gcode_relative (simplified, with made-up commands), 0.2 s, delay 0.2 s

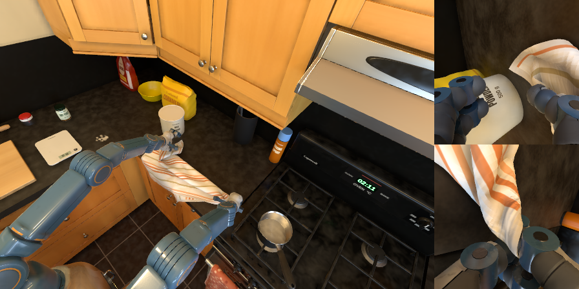R 752 -96 957, 68 18 -71, 69 18 71, 0, tips 0 4 110, 23 -1 115, -20 -4 113. L 778 385 992, 79 17 -59, -58 -12 -81, 42, tips 0 34 116, 15 -31 117, -15 -32 117. Camera 296 -293 1870, 53 41 -74, 67 -74 8

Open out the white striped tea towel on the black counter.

T2 G91 G1 X-11.3 Y-0.1 Z10.2 A0.0 B0.0 C0.0 S42.5
